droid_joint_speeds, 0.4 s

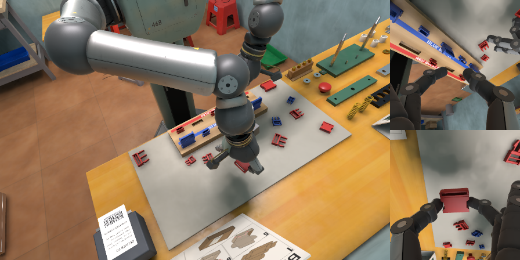R joints 104 14 -111 72 -68 22 -38, 632 -46 93, 2 17 -99, -99 -15 -4, 35, tips 0 -27 144, 23 87 141, 0 25 146, -23 81 144. L joints 121 29 -114 114 -51 24 -49, 470 24 164, -4 -34 -94, 65 -72 24, 23, tips 0 22 145, 23 -102 129, 0 -19 146, -23 -102 130. Torso joints 656. Base. Camera 841 -244 646, -56 20 -80, 48 87 -12

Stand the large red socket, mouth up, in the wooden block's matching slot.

[-0.36, 1.14, 0.62, 1.20, 0.66, -0.18, 0.43, 0.84, 0.000, 0.000, 0.000, 0.000, 0.000, 0.000, 0.000, 0.000, 0.000, 0.000, 0.000, 0.000, -0.05, 0.22, -0.13, -0.24, 0.40, 0.13, -1.40, 0.82, 0.000, 0.000, 0.000, 0.000, 0.000, 0.000, 0.000, 0.000, 0.000, 0.000, 0.000, 0.000, 0.000, 0.000, 0.000, 0.000]
